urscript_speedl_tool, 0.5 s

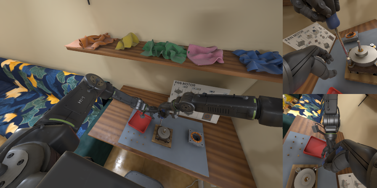R 129 507 315, -5 99 -12, -66 6 75, 19, tips 12 23 104, 19 51 105, 5 57 105, -8 36 46, -18 35 43. L 111 627 371, 28 94 -17, -93 22 -30, 26, tips 12 -20 104, 20 -59 106, 5 -58 105, -8 -34 55, -18 -33 50. Base. Camera 753, 0 71 70, 100 0 0

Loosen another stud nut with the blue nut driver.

speedl(in_tool([-0.004, -0.014, 0.000, 0.24, -0.10, -1.93]), a=5) # right
rq_move(243) # right
set_thumb([0.000, 0.000, 0.000]) # right
set_index([0.000, 0.000, 0.000]) # right
set_middle([0.000, 0.000, 0.000]) # right
set_ring([0.000, 0.000, 0.000]) # right
set_little([0.000, 0.000, 0.000]) # right
speedl(in_tool([0.000, -0.001, 0.000, 0.00, 0.00, 0.00]), a=5) # left
rq_move(173) # left
set_thumb([0.000, 0.000, 0.000]) # left
set_index([0.000, 0.000, 0.000]) # left
set_middle([0.000, 0.000, 0.000]) # left
set_ring([0.000, 0.000, 0.000]) # left
set_little([0.000, 0.000, 0.000]) # left
set_base([0.000, 0.000, 0.000])
